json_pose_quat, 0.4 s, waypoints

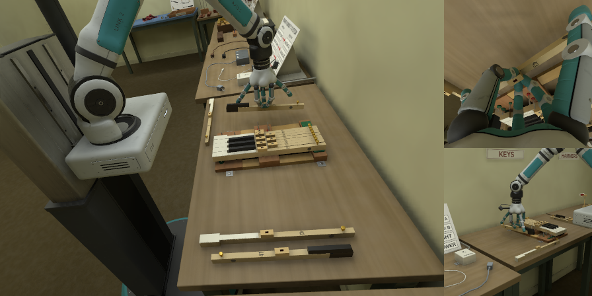R 505 299 78, 0 0 -100, -4 -100 0, 8, tips 0 -12 146, 105 -34 136, 6 11 146, -6 11 145, -104 -34 137. Base. Camera 426 -535 537, -12 78 -61, 98 1 -17
{"arm": {"position": [0.505, 0.299, 0.078], "rotation": [0.001, -1.000, 0.019, 0.001], "gripper": 0.008, "thumb": [0.000, -0.012, 0.146], "index": [0.105, -0.034, 0.136], "middle": [0.006, 0.011, 0.146], "ring": [-0.006, 0.011, 0.145], "little": [-0.104, -0.034, 0.137]}, "base": [0.000, 0.000, 0.000]}

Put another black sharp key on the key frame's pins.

{"arm": {"position": [0.505, 0.300, 0.090], "rotation": [0.000, -1.000, 0.019, 0.002], "gripper": 0.016, "thumb": [0.000, 0.019, 0.122], "index": [0.094, -0.031, 0.143], "middle": [-0.009, -0.014, 0.126], "ring": [0.007, -0.011, 0.127], "little": [-0.099, -0.032, 0.141]}}
